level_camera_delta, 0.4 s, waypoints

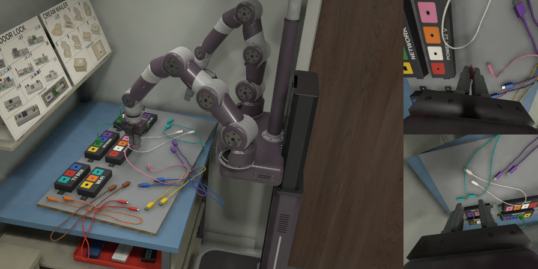R -8 867 1806, -24 97 7, -27 0 -96, 36. L -215 973 1535, 3 100 6, 90 0 -43, 12. Base. Camera 1074, 3 51 86, 100 -6 0

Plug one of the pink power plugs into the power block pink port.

R500500500 L489492535482544514496 B500500500
